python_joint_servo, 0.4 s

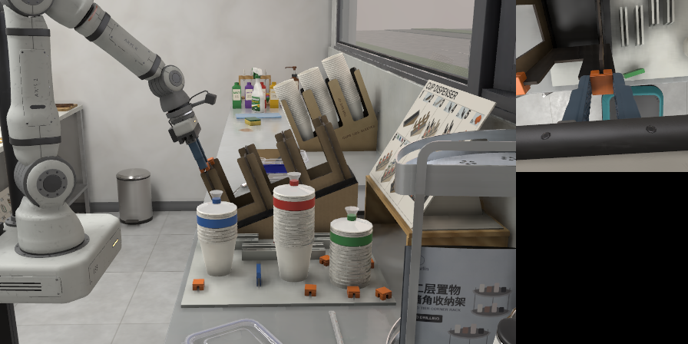R joints -37 -5 135 -22 34 51, 392 191 212, 37 1 -93, 5 -100 0, 23. Torso joints 556. Camera 602 -1214 573, -5 96 -26, 100 5 -1
arm.servo_j([-0.645, -0.083, 2.350, -0.383, 0.595, 0.884])
arm.gripper.move(0.023)
torso.move(0.556)

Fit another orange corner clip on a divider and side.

arm.servo_j([-0.637, -0.059, 2.355, -0.398, 0.565, 0.895])
arm.gripper.move(0.000)
